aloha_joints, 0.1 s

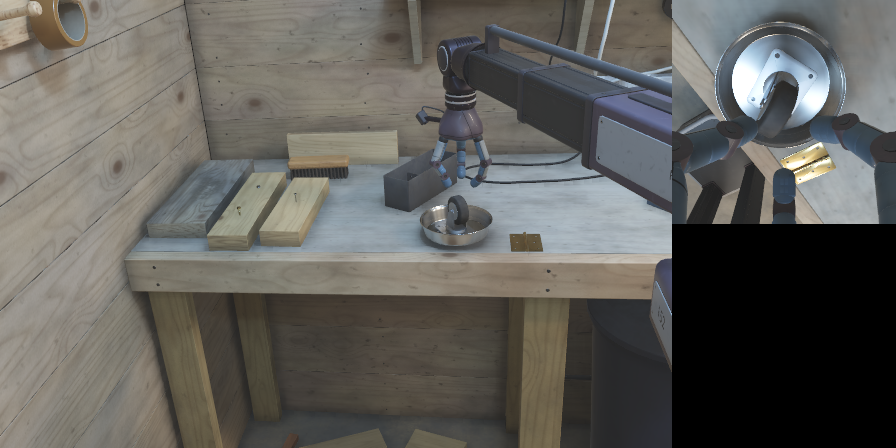R joints 65 166 173 0 -90 85, 378 -707 135, 0 0 -100, -86 -50 0, 44, tips 0 -30 147, 26 15 147, -26 15 147. Torso joints 821. Camera 360 645 687, 19 -88 -43, -98 -17 -8
[1.137, 0.166, 0.173, 0.000, -1.567, 1.479, 0.31, 0.000, -0.030, 0.147, 0.026, 0.015, 0.147, -0.026, 0.015, 0.147, 0.821]

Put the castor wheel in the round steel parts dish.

[1.137, 0.166, 0.173, 0.000, -1.567, 1.479, 0.31, 0.000, -0.030, 0.146, 0.026, 0.015, 0.146, -0.026, 0.015, 0.147, 0.846]
